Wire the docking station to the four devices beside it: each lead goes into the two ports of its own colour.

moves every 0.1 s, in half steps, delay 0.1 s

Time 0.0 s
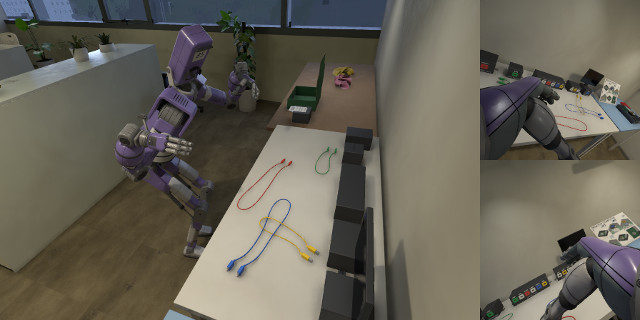C535 R441634472587540529543470415096t515488623i521606624m504606625r487607622e365688508 L497632583460544419410498544096t515512623i521394624m504394625r487393622e473674669

hold
R500494500e490488506 L500494500e496488508
R500480500e473466515 L498478501e493466519
R497464500e454436523 L498460501500500497500e489442525
R497450500499500498500e423394536 L497448500e491432523
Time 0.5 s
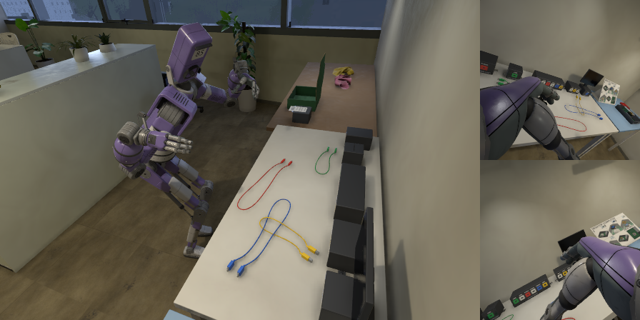C535 R441630472587540529543469415096t515488623i521606624m504606625r487607622e360681510 L497627583460544419410499544096t515512623i521394624m504394625r487393622e472668672

R496442498500500497500e422384534 L499442498e493428519
R492440499500500494500e456418519 L500446500e490432516
R489444499499500490500e491458508 L501456502e484440516
R492458499e504478507 L503474500500500503500e478454514
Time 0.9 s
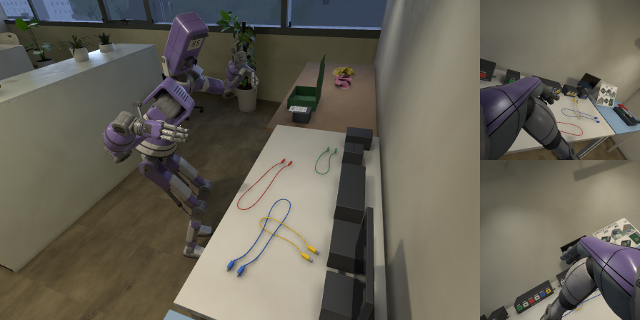C535 R439617471589536529541467415096t515488623i521606624m504606625r487607622e350663514 L497615583460544419410499544096t515512623i521394624m504394625r487393622e470653675

R496480501e505490506 L503494500e481474511
R498496501502500499500e504498505
Re501502502
hold
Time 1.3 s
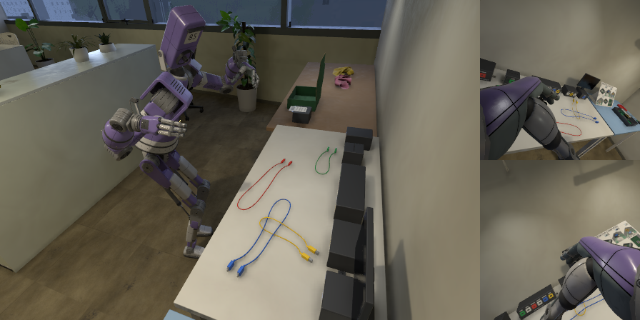C535 R439615472589535529541467415096t515488623i521606624m504606625r487607622e350662515 L497616583460544419410498544096t515512623i521394624m504394625r487393622e467650677

hold
hold
Li499500500m500507500r500502500
Li497500500m500533494r500520501
Li495500500m501555473r501551487
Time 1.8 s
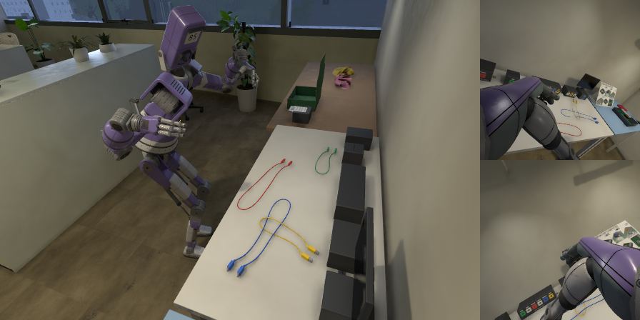C535 R439615472589535529541467415096t515488623i521606624m504606625r487607622e350662515 L497615583460544419410498544096t515512623i520394624m504399625r487395622e467650677

Lm502549457r502561457
Li497500500m502526462r502540448
Lr502513464
Lm500502493r501501488
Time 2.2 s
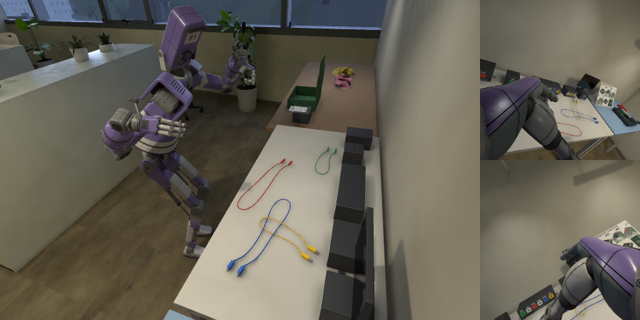C535 R439615472589535529541467415096t515488623i521606624m504606625r487607622e350662515 L497615583460544419410498544072t515512623i515395624m506456580r490460572e467650677

Lm500500495r500500494
Lm500500496
L499498498498500501500
L496496495495500507500
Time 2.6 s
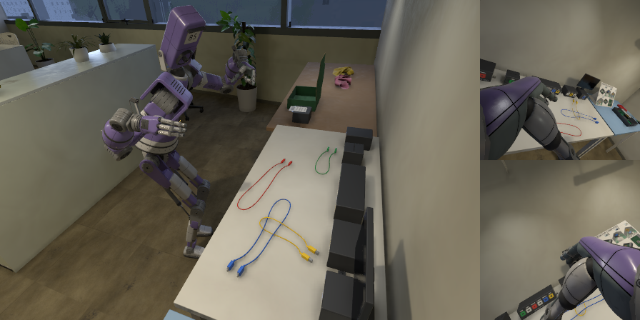C535 R439615472589535529541467415096t515488623i521606624m504606625r487607622e350662515 L497615583460543419410498544072t515512623i515395624m506457575r490460566e467650677

L492490494489502515500e498502501
L489484491482504525500e497502503
L488478489477506532500e494504502
L487470488471508540500e493508501
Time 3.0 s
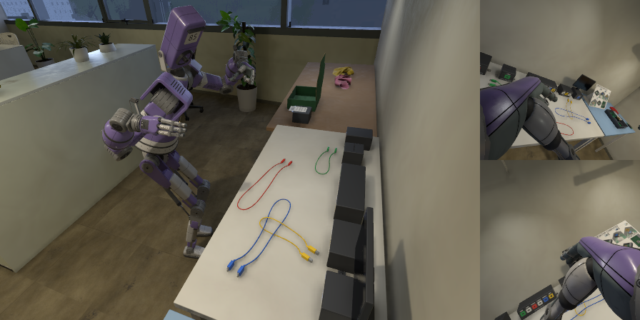C535 R439615472589535529541467415096t515488623i521606624m504606625r487607622e350662515 L495612581453530417412490546072t515512623i515395624m506457575r490460566e467651677

L487464490464508551500e491510502
L493456495461508562500e490512503
L504450502457508573500e487512503
L518446509453508581500e484512503
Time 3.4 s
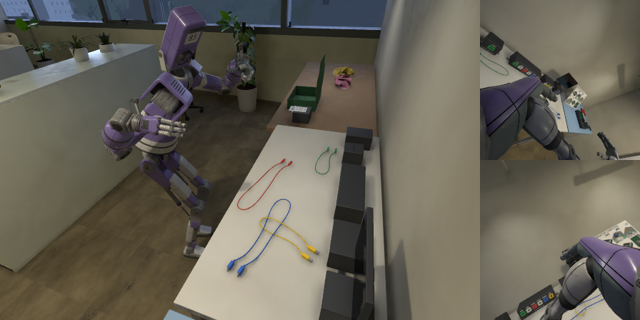C535 R439615472589535529541467415096t515488623i521606624m504606625r487607622e350662515 L493602580445488417422471556072t515512623i515395624m506457575r490460566e465653677

L535448517449508592500e484516503
L556454529447508602500e483516504
L578468537444510610500e483516504
L601486546440510618500e480516504
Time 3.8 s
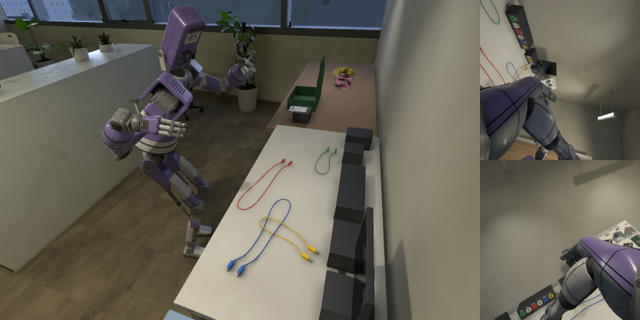C535 R439615472589535529541467415096t515488623i521606624m504606625r487607622e350662515 L505589586477423440460451578072t515512623i515395624m506457575r490460566e461656678

L620516553439510627500e480518504
L634552560437508634500e477518504
L638594562435506641500e475516505
L634636560432504646500
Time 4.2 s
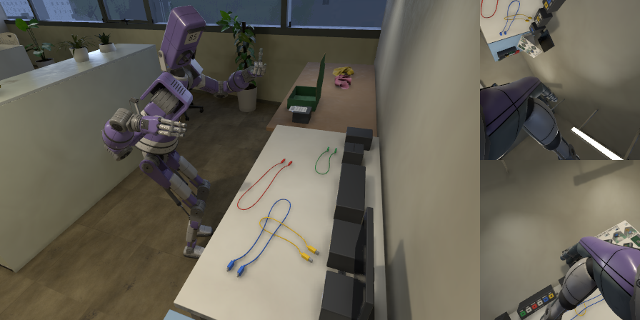C535 R439615472589535529541467415096t515488623i521606624m504606625r487607622e350662515 L532595598546415474500470595072t515512623i515395624m506457575r490460566e457659679

L613672554431502644500
L588692554431496642500
L555682559432492630500e476510509
L530660564430486619500e477512506
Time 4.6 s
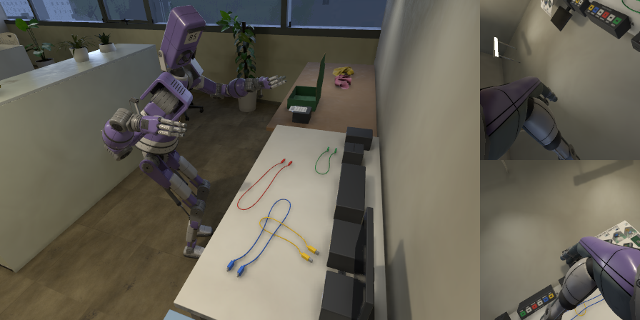C535 R439615472589535529541467415096t515488623i521606624m504606625r487607622e350662515 L556639613600502501498532595072t515512623i515395624m506457575r490460566e452662681

L508644556431484610500e478510505
L490626553433484603500e478504508
L474610553438484594500e474504509
L464582551448486581500e472504510
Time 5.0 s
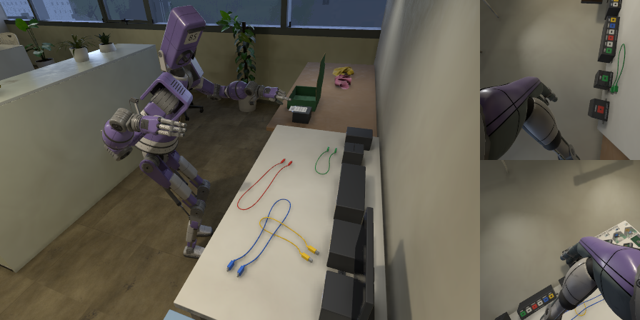C535 R439615472589535529541467415096t515488623i521606624m504606625r487607622e350662515 L555666623577564495459555573072t515512623i515395624m506457575r490460566e447663682

L455564546451488572500e472504510
L449548535453492565500e473504512
L444534526454494560500e475502511
L443520522454498557500e475500511
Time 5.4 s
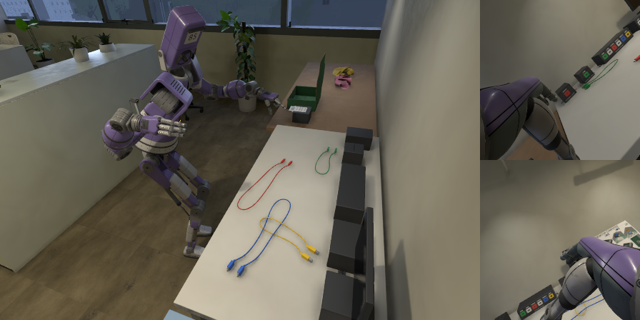C535 R439615472589535529541467415096t515488623i521606624m504606625r487607622e350662515 L542681631533589468424545547072t515512623i515395624m506457575r490460566e441664685

L446504517457500549500e479500510
L448494513459502545500e481500508
L451486510461504538500
L455480509465506532500
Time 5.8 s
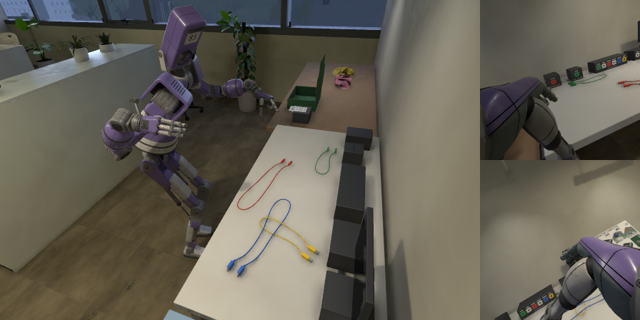C535 R439615472589535529541467415096t515488623i521606624m504606625r487607622e350662515 L530680633505581442412531536072t515512623i515395624m506457575r490460566e436664687

L458480509468506527500
L465476508471506522500
L472478508477506516500
L478482508482504515500
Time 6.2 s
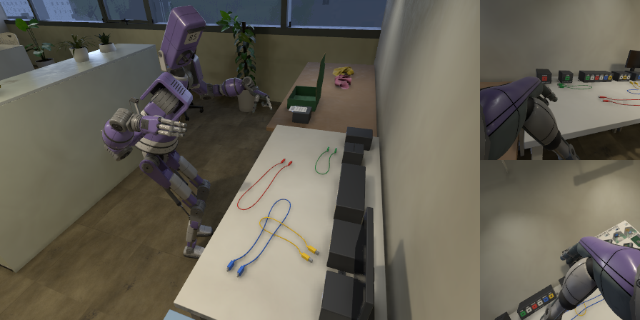C535 R439615472589535529541467415096t515488623i521606624m504606625r487607622e350662515 L521674634489567426409523534072t515512623i515395624m506457575r490460566e433663688

L484484506486504512500
L490488503490502506500
hold
L497500500
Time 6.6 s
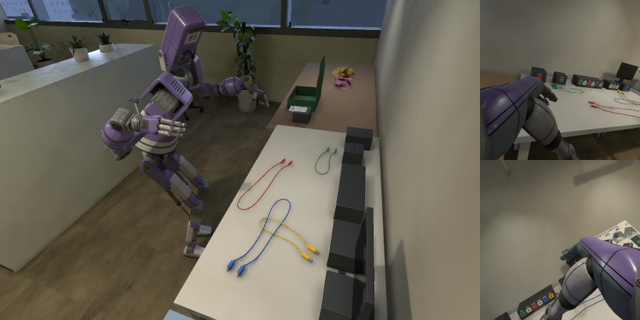C535 R439615472589535529541467415096t515488623i521606624m504606625r487607622e350662515 L519672635485560422408521534072t515512623i515395624m506457575r490460566e432664688

hold
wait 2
E507503
E529512
E562525
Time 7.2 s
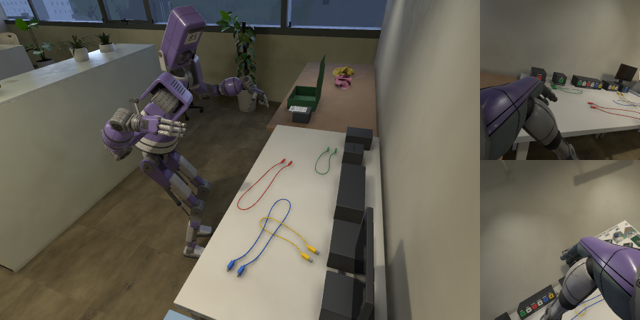C535 R439615472589535529541467415096t515488623i521606624m504606625r487607622e350662515 L519672635485560422408521534072t515512623i515395624m506457575r490460566e432664688

E594538
E613546
E612546
E590537
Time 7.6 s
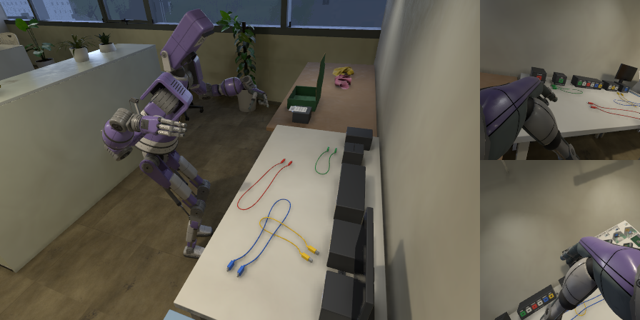C535 R439615472589535529541467415096t515488623i521606624m504606625r487607622e350662515 L519672635485560422408521534072t515512623i515395624m506457575r490460566e432664688

hold
hold
hold
hold
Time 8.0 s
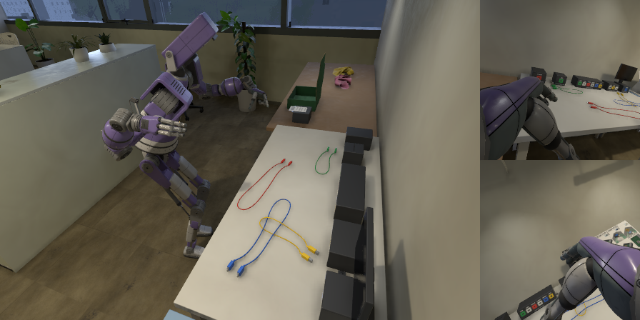C535 R439615472589535529541467415096t515488623i521606624m504606625r487607622e350662515 L519672635485560422408521534072t515512623i515395624m506457575r490460566e432664688

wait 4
B501498499
B502496499
B503493498
B504490497
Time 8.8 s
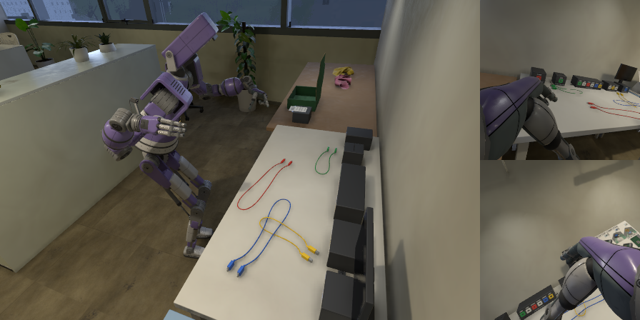C535 R439615471589535529541467415096t515488623i521606624m504606625r487607622e351662514 L519672633485560422408521534072t515512623i515395624m506457575r490460566e433664686

R500500498 B505487496
B506484495
B507482494
B508480493
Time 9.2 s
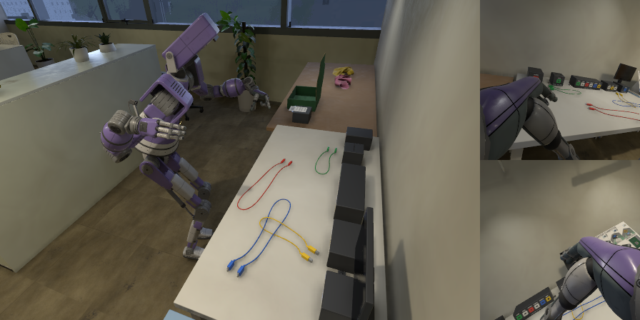C535 R439615464589535528540467414096t515488623i521606624m504606625r487607622e352662508 L522672626484560422409521535072t515512623i515395624m506457575r490460566e437664679

B509477493
B509475492
B510473491
B511471490
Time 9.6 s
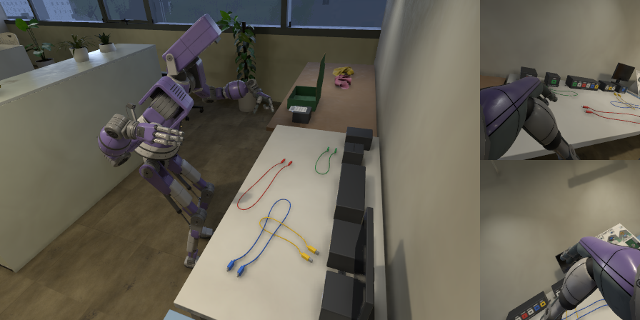C535 R440615452590535526537467413096t515488623i521606624m504606625r487607622e353662499 L526672612482560422410521538072t515512623i515395624m506457575r490460566e442664668

B512468490
B513466489
B514465489
B514464488
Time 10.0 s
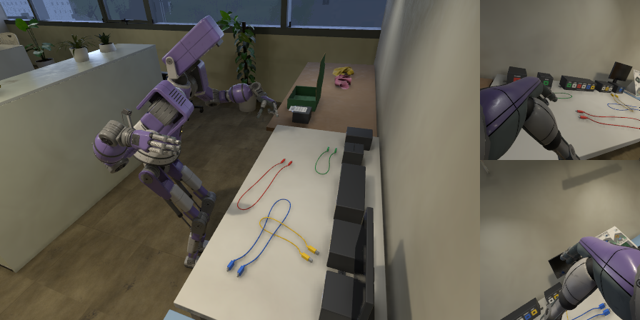C535 R440615438591535523535467412096t515488623i521606624m504606625r487607622e355662486 L531672596480560423411521540072t515512623i515395624m506457575r490460566e449664653

B514463488
B515462487
B515461487
B516459487
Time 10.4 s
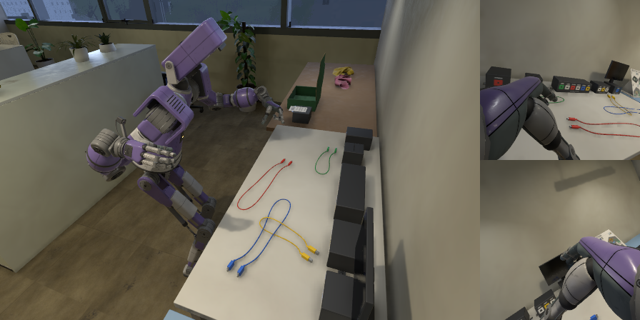C535 R440615421591535520532467411096t515488623i521606624m504606625r487607622e356662471 L536672575477560424412521543072t515512623i515395624m506457575r490460566e457664634

B516458487
B516458487
B516459487
B516458486
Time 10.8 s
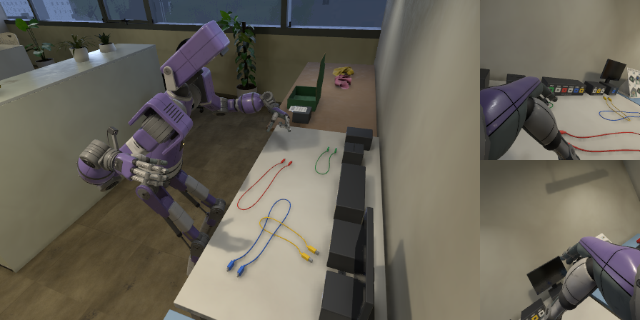C535 R439615402592535516529467410096t515488623i521606624m504606625r487607622e358662455 L541672552474560425414521546072t515512623i515395624m506457575r490460566e464664614

B516458486
B516458486
B516459487
B515459487
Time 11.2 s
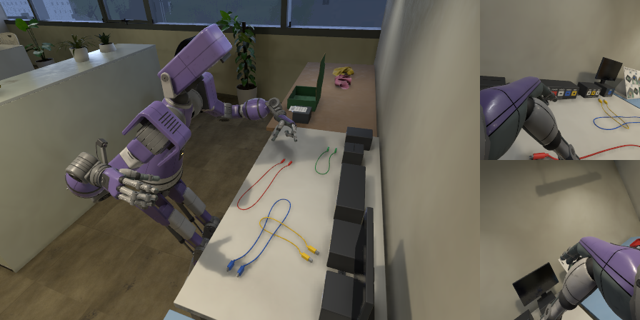C535 R437615380593535512525467409096t515488623i521606624m504606625r487607622e358662439 L546672525471560426416521550072t515512623i515395624m506457575r490460566e471664594

B515460487
B515462488
B515462488
B514465489
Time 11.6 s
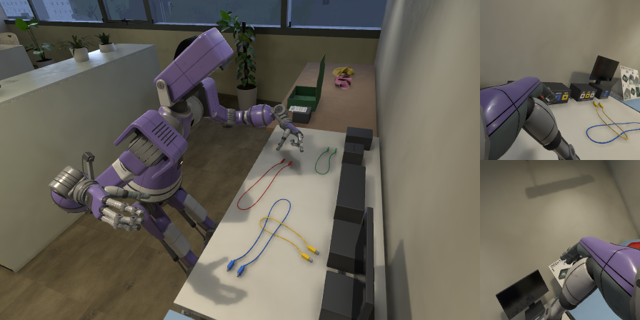C535 R435615362593535509521467408096t515488623i521606624m504606625r487607622e358662424 L549672504468560427418521553072t515512623i515395624m506457575r490460566e476664575

B513465488
B512468489
B512469490
B511472491
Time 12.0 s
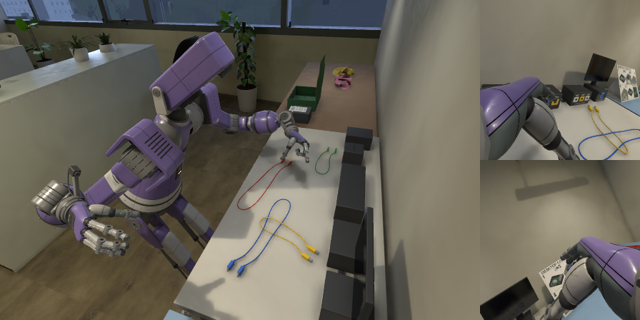C535 R432615348593535506519467407096t515488623i521606624m504606625r487607622e357662411 L550672487466560428420521556072t515512623i515395624m506457575r490460566e480664558

B510474492
B510475492
B509477493
B508480493
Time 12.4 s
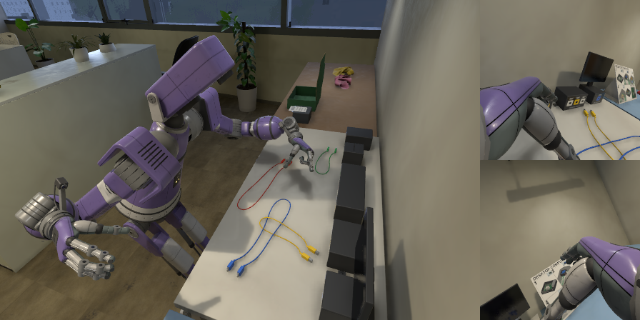C535 R430615337594535504516467407096t515488623i521606624m504606625r487607622e357662401 L551672472464560429421521557072t515512623i515395624m506457575r490460566e483664545

B506483494
B505486495
B505489497
B504491497
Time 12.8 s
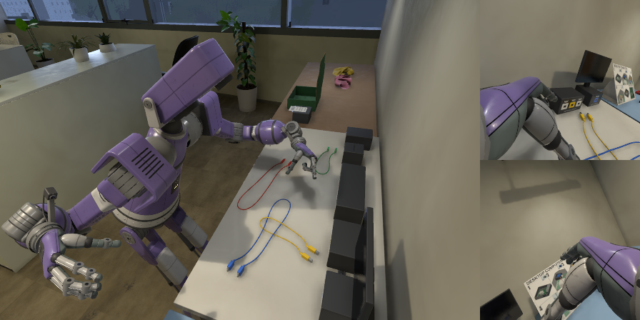C535 R428615329594535502515467407096t515488623i521606624m504606625r487607622e356662396 L552672462463560429422521559072t515512623i515395624m506457575r490460566e484664538

B503494498
B501496499
hold
hold
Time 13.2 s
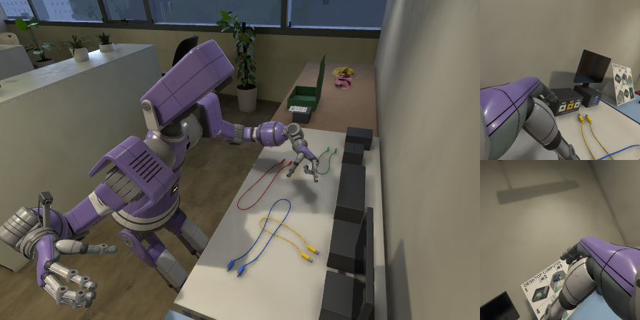C535 R428615327594535502515467407096t515488623i521606624m504606625r487607622e356662394 L552672459463560429422521559072t515512623i515395624m506457575r490460566e485664536

hold
hold
hold
hold
Rm500499500
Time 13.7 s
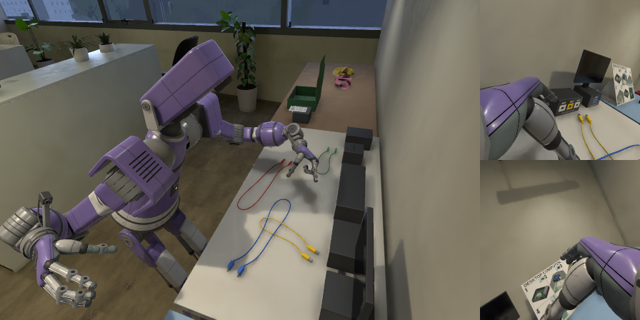C535 R428615327594535502514467407096t515488623i521606624m504606625r487607622e356662394 L552672460463560429422521559072t515512623i515395624m506457575r490460566e485664536

Ri498500500m500488501r500494501
Ri496500500m500457488r500467498
Ri495500500m501443464r502439474
Rm502458455r502446453
Ri498500500m502482467r504473451
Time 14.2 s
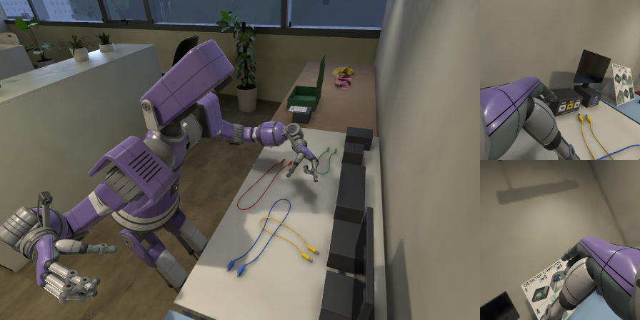C535 R428615327594535502514467407073t515488623i516604624m505548592r489546596e356662394 L552672460463560429422521559072t515512623i515395624m506457575r490460566e485664536

Rm501496487r501494474
Rm500498493
Rm500500495r500500496
R507502502499494503500t500505501i500495501 L501500497500502506500t500495501i500509501
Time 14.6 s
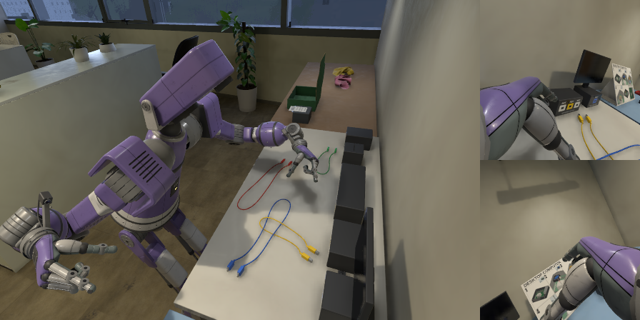C535 R428615327594535502514467407072t515488623i515606624m506543575r490540569e356662394 L552672460463560429422521559072t515512623i515395624m506457575r490460566e485664536

R522506502498480505500t500510502i500490502 L502498495503504520500t500490501i500515501
R540514504497468508500t500512501i500489501 L503496490504506533500t500488501i500515496
R556528507497462508500t500511499i500487495 L502498489505506536500t500489499i500513489
R568540511497462508500t500510494i500489491 L501502487506506538500t500489494i501512484
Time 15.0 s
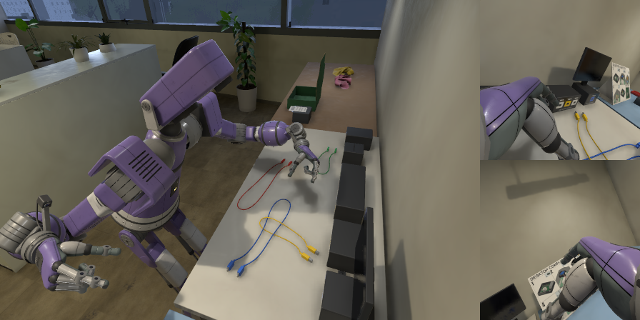C535 R435618328590540519534466412051t515501624i515591625m506544574r490540566e357662385 L552671458449553432422504562048t515499624i515415620m506457575r490460566e491661534

R580550514497464508500t499511487i500489484 L501504487506506538500t500488486i501510488
R586556517497466510500t501511484i501489487 L501504485507506536500t500489484i501510494
R588558518497468508500t501510488i501490492 L502506482511508534500t501491488i501509498
R588560518497470508500t501512494i501490498 L501506480515508535500t501489495i501511500
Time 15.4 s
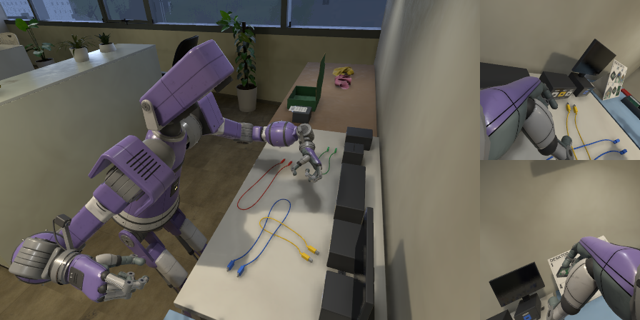C535 R452630333580545540557467424029t516516609i516575608m506544574r490540566e361664374 L551672455433541438427480566026t516484608i517429608m506457575r490460566e498659529

R590562517497472508500t501510498i501489500 L500506477517508534500t501490499i501505500
R588562518497472508500t501511499i501495500 L498506477518508532500t501489500i501504500
R588564518497472508500i501496500 L497508475520510531500t500496500i500503499
R588564518497472508500t500501498i501493497m500500499r500500499 L499508475522508530500t500493496i502514494m500500498r500500498
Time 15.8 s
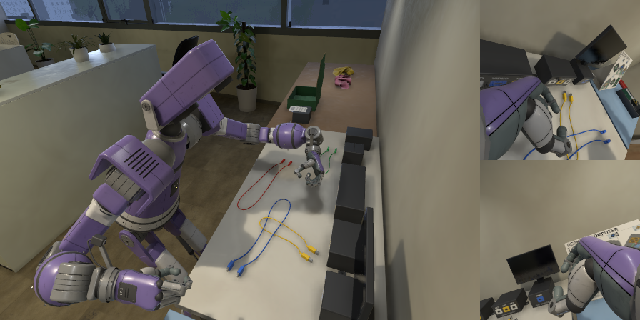C535 R470643337567550555573469439011t517529606i518566608m506544574r490540566e367665361 L550673451421531447439455565011t517472607i518436608m506457575r490460566e506657522

R590564517497472508500t500494500i500498500m500500501 L498508473525508527500t500502499i500501500m500499500r500500501
R590564517496472506500t500499501m500500501 L498510471528508524500t501499500i500499501r500500501
R590566517497470508500t500502501 L497510469530508523500i499493503m500500501
R587564516497470508500t500504500r500500501 L497510469531506520500t500499501
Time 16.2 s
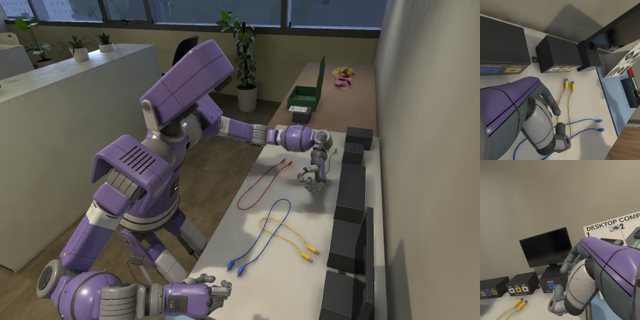C535 R488657342551554567586472457012t517527607i518564608m506544575r490540566e379664347 L550674445413524457453433558008t518470606i518438607m506456574r490460566e514654513

R586562517497466508500t501509496i502491496m500500498r500500499 L495510470534506517500
R576556514497466508500t500501500i500499500m500500499r500500501 L495510470537504512500
R564546510495468508500i499502501 L494510468538504509500
R550536507497472508500m500500501r500500501 L494510468537504507500
